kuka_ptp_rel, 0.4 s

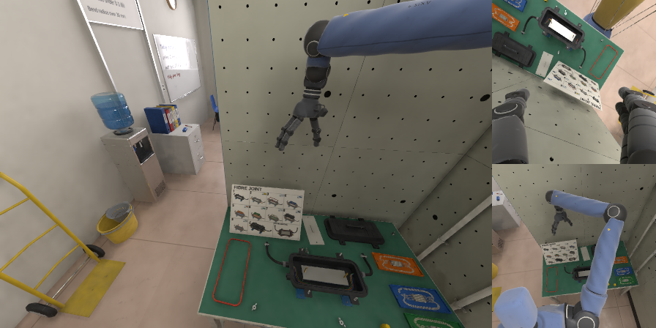R joints 125 26 -114 92 -82 39 34, 777 -123 605, -13 7 -99, -46 88 12, 152, tips 0 -92 177, 15 90 178, -15 90 178. Torso joints 892. Base. Camera 146 7 926, 81 12 -57, 14 -99 0

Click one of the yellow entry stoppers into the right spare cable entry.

PTP_REL {A1 -6.61, A2 7.90, A3 2.61, A4 5.22, A5 0.73, A6 -7.17, A7 -7.32}
SET_torso({t1 1.2})
